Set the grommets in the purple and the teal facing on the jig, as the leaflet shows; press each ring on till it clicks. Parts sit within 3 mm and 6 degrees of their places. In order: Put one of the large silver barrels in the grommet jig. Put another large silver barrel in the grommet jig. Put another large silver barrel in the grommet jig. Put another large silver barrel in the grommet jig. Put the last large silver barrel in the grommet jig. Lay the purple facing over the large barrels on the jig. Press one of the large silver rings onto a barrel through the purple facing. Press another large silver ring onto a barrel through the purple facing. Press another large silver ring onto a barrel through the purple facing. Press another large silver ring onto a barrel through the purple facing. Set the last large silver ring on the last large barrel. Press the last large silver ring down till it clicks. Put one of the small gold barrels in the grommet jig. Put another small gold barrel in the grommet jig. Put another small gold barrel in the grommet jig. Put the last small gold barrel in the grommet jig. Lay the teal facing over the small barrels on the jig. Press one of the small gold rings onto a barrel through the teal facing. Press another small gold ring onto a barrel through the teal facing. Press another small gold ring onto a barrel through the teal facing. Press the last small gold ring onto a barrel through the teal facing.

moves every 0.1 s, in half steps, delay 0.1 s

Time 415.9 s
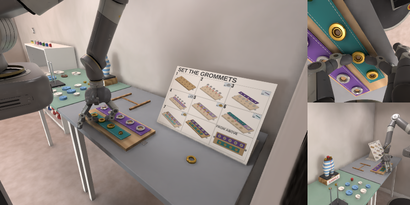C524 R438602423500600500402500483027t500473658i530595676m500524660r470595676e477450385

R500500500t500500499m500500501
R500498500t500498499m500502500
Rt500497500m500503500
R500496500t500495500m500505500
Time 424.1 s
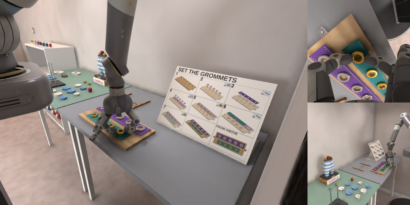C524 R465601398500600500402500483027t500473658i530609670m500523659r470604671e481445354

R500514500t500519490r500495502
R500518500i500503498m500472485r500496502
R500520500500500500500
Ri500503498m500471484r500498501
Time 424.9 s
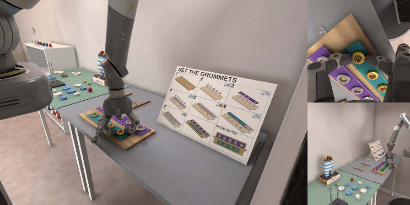C524 R465602398501600500402501483027t500473657i530605672m500524660r470595676e482446355

hold
hold
hold
hold
hold
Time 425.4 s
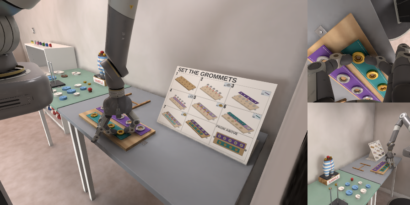C524 R465602398501600500402501483027t500473658i530605672m500523660r470595676e482446355

R500502500t500511495i500502499m500482491r500499500
Rt500502499i500501500m500496499r500499500
R500500500t500499500m500501500r500501500
Rt500497500i500499500m500503500r500501500
R500498500t500496500m500504500
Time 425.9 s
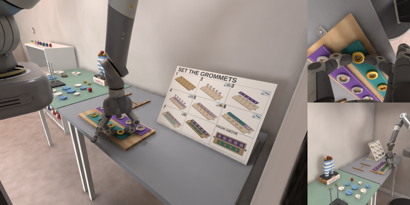C524 R465602398500600500402500483028t500472658i530605672m500524660r470596676e482445355

R500496500t500493500i500504497m500507500r500505498
R500490500t500492500i500512492m500508500r500516491
R500482500i500520486r500517490
R500462500i500517488r500516490e475468483
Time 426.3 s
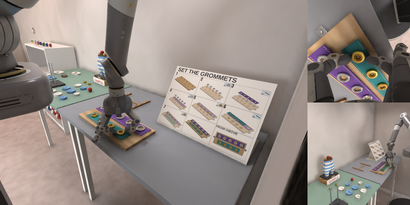C524 R465601398500600500402500483040t500467657i530602674m500530660r470601673e481444355

R498444499t500499501i500511492r500515489e461452475
R499426497i500512490r500511491e445438468
R500416500i500509492r500507494e436434458
R500420500i500505495r500504497e437444457
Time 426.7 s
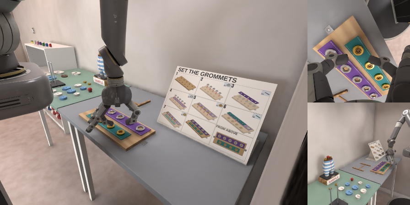C524 R465586398501600500402501483047t500464658i530620661m500534660r470622659e468430347

R500432500i500503497e447458460
R500452500i500505496
R500472500i500505496
R500488500
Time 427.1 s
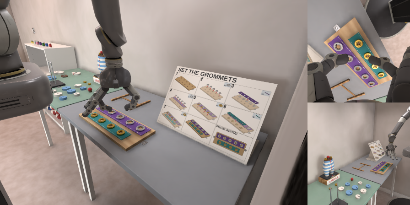C524 R465574398501600500402501483047t500464658i530621660m500534660r470625657e460424342

hold
hold
hold
hold
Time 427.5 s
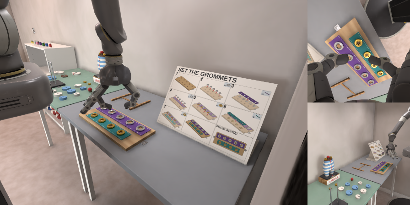C524 R465572398500600500402500483047t500464658i530623658m500534660r470625657e459423340

hold
hold
hold
hold
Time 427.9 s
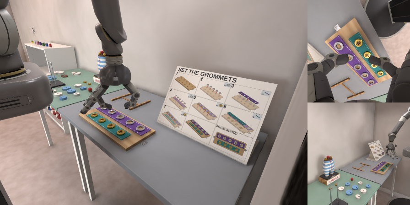C524 R465572398500600500402500483047t500464658i530623658m500534660r470625657e459423340

hold
hold
hold
hold
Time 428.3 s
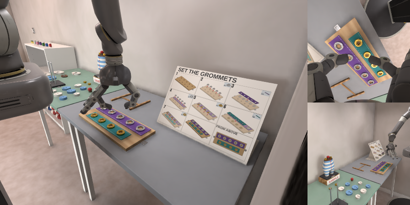C524 R465572398500600500402500483047t500464658i530623658m500534660r470625657e459423340

done
